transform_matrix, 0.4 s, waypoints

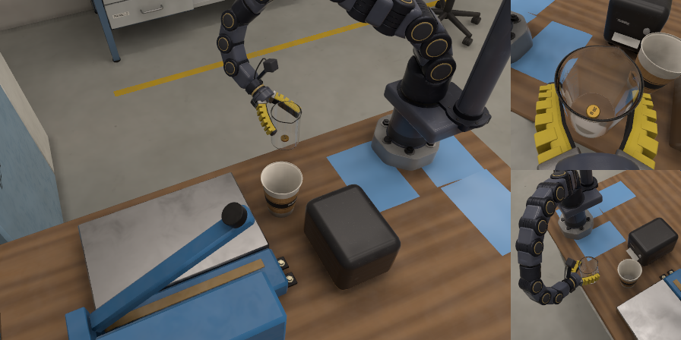R 301 -98 880, -31 85 -42, 94 35 0, 62. Camera 641 561 1597, -24 -59 -77, -92 40 -2
matrix: -0.145 0.938 -0.315 0.301 0.393 0.346 0.852 -0.098 0.908 -0.001 -0.419 0.880; gripper: 0.062

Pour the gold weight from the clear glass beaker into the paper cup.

matrix: -0.140 0.941 -0.308 0.301 0.393 0.338 0.855 -0.098 0.909 -0.002 -0.417 0.885; gripper: 0.043
